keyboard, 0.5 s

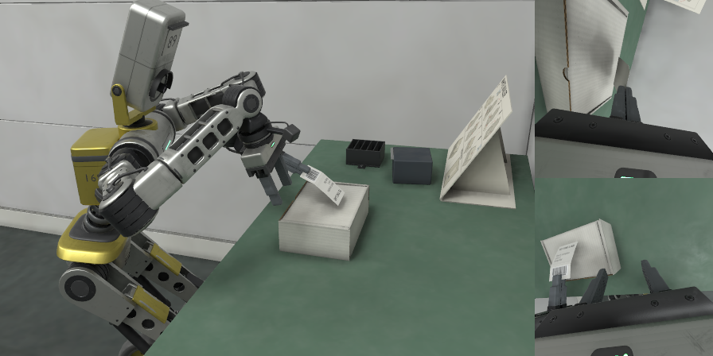R 10 466 1044, 33 94 10, -32 21 -92, 60. L 69 499 1224, 86 41 -30, 39 -91 -14, 0. Base. Camera 661, -1 39 92, 100 4 0

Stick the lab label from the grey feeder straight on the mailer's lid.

R> d3 f1 w1 x9 L> a3 f1 s5
